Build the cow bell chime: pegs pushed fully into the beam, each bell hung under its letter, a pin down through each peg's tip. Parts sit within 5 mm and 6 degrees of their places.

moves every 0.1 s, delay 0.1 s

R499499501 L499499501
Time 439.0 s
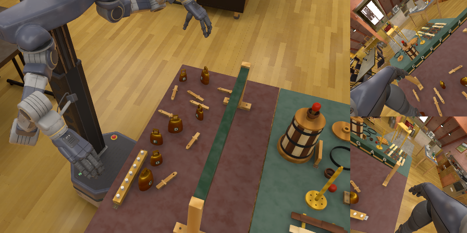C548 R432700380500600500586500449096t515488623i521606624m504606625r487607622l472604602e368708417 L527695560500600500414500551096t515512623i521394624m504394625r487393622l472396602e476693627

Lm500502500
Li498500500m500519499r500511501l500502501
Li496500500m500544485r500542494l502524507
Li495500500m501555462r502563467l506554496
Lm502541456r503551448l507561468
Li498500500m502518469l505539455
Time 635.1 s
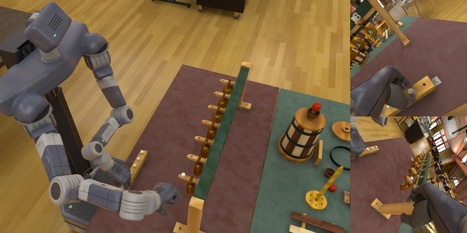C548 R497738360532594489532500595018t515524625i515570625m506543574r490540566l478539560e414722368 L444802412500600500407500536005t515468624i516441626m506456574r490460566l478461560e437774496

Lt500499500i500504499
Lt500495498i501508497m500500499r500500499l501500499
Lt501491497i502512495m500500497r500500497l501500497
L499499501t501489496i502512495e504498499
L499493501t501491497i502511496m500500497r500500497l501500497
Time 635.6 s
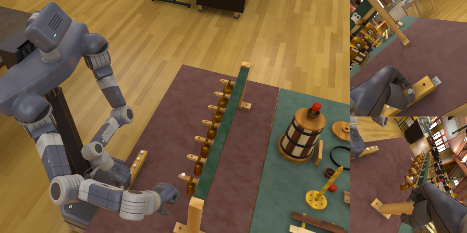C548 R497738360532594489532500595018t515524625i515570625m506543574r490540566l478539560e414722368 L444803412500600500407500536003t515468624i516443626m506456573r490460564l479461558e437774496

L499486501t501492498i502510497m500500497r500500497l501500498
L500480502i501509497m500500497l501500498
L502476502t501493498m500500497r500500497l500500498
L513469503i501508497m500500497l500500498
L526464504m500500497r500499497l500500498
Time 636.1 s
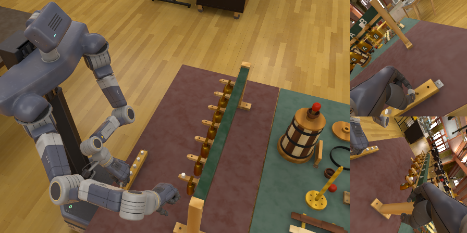C548 R497738360532594489532500595018t515524625i515570625m506543574r490540566l478539560e414722368 L445793413500600500407500536004t515468624i516443626m506456568r490460560l479461554e439772493

L537464506i501507498m500500497l500499498
L541466507
L543466507
L543466508m500500499r500499499l500499499
L543466508e524481498
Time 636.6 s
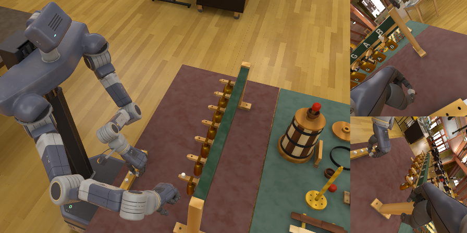C548 R497738360532594489532500595018t515524625i515570625m506543574r490540566l478539560e414722368 L468773416500600500407500536004t515468624i516443626m506456565r490459558l478459552e450764491

L542465508r500498499l500499500e524478497
L541463508e522477496
L539462508e521475496
L538462508
L538461508
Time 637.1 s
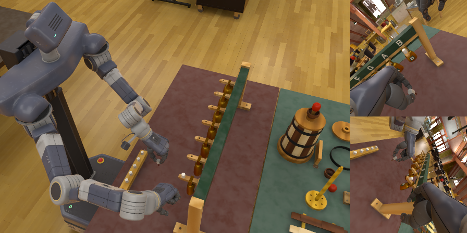C548 R497738360532594489532500595018t515524625i515570625m506543574r490540566l478539560e414722368 L488755419500600500407500536004t515468624i516443626m506456565r490457557l478458552e460754490

L539461507
L539462505
L541467503
L540475502
L532488499
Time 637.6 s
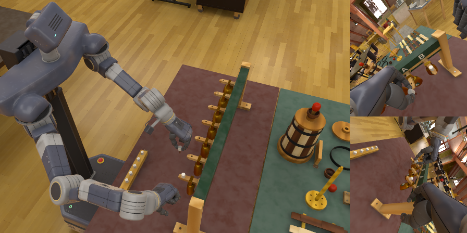C548 R497738360532594489532500595018t515524625i515570625m506543574r490540566l478539560e414722368 L512735421499600500407499536004t515468624i516443626m506456565r490457557l478458552e470734488

L522498498
L511502499
hold
hold
hold
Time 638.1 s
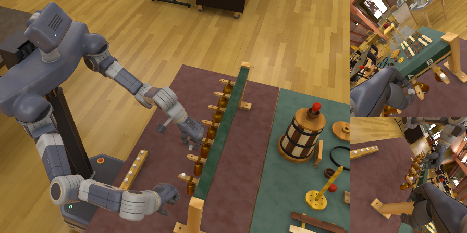C548 R497738360532594489532500595018t515524625i515570625m506543574r490540566l478539560e414722368 L519735420500600500407500536004t515468624i516443626m506456565r490457557l478458552e471731488

L499499501
L499500501
L500503500
L502506500
L503509500
L503511500
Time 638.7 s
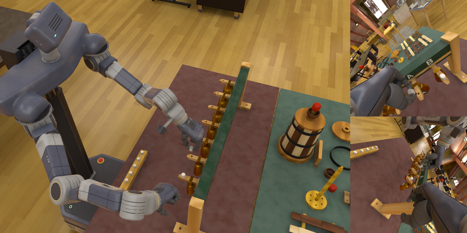C548 R497738360532594489532500595018t515524625i515570625m506543574r490540566l478539560e414722368 L519736419500600500407500536004t515468624i516443626m506456565r490457557l478458552e471732488

L501511501
L499510501500500500500
L499510501
L499511501
L499510502
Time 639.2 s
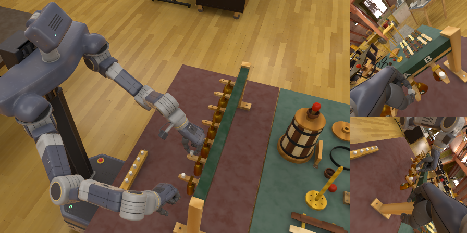C548 R497738360532594489532500595018t515524625i515570625m506543574r490540566l478539560e414722368 L520742419500600500407500536004t515468624i516443626m506456565r490457557l478458552e470735488

L499509502
hold
L499501501
L499499501
hold
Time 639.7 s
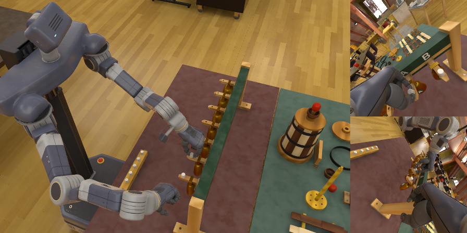C548 R497738360532594489532500595018t515524625i515570625m506543574r490540566l478539560e414722368 L520746419500600500407500536004t515468624i516443626m506456565r490457557l478458552e470738489

Lt500495499i501505498
L499500502t500498500i500502500
Lt500501500i500499500
Lt500502500i500498500
Lt500503500i499497500
